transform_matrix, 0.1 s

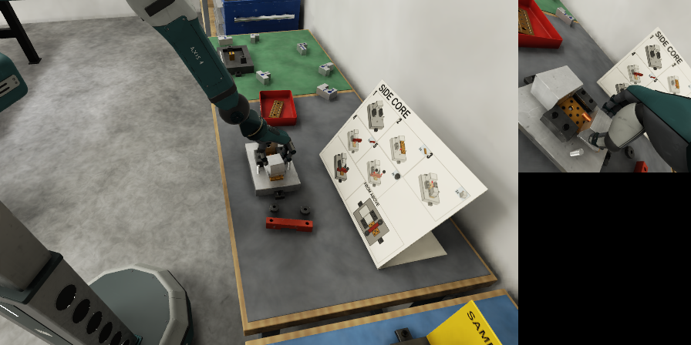R 379 -548 78, -3 -2 -100, 53 -85 0, 38, tips 16 20 124, 22 72 125, 5 73 126. Base. Camera -272 -675 710, 67 18 -72, 26 -97 0
matrix: 0.850 0.526 -0.032 0.379 0.526 -0.850 -0.017 -0.548 -0.036 -0.002 -0.999 0.078; gripper: 0.038; thumb: 0.016 0.020 0.124; index: 0.022 0.072 0.125; middle: 0.005 0.073 0.126
base: 0.000 0.000 0.000

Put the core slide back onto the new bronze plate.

matrix: 0.850 0.526 -0.025 0.382 0.526 -0.850 -0.014 -0.546 -0.029 -0.001 -1.000 0.080; gripper: 0.023; thumb: 0.019 0.058 0.111; index: 0.020 0.047 0.117; middle: 0.005 0.059 0.121
